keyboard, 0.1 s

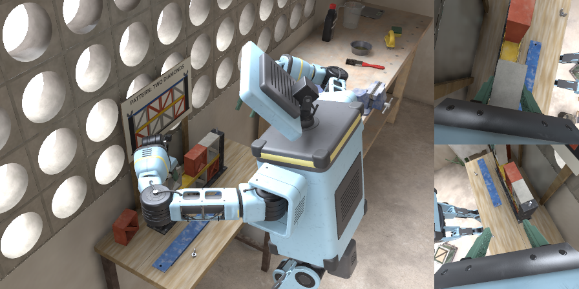R 130 1138 1666, -39 82 -42, -74 0 67, 68. L -170 1238 1373, 19 94 29, 84 0 -54, 50. Base. Camera 1453, 1 62 78, 100 -1 0

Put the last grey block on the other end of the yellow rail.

L> f3 x10
